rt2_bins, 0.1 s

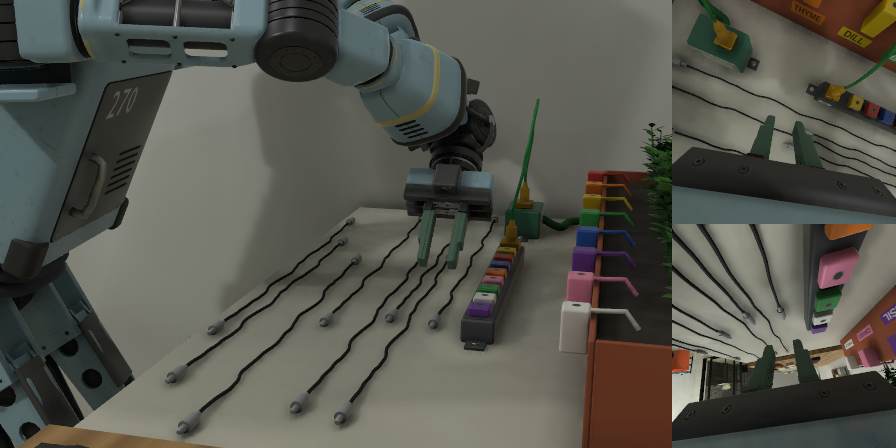R 553 -149 82, -11 -72 -68, 99 -14 -1, 26. L 562 207 111, 42 0 -91, 5 -100 2, 26. Base. Camera 606 -1312 386, -15 96 -22, 99 15 0

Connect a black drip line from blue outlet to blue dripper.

0 128 126 121 128 128 128 194 127 127 128 127 130 124 194 128 128 128
